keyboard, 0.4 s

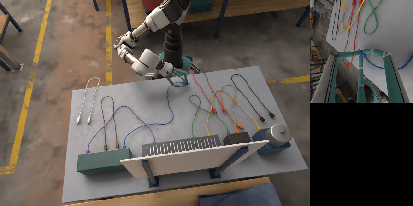R 128 999 694, 71 70 -8, -70 71 7, 8, tips 0 -7 197, 11 5 199, -11 4 199. Base. Camera 1039, -5 87 49, 100 6 0

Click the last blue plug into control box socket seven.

> a29 r19 s52 k2 e16 l1 z2 index -1 0 0 middle 1 1 -1
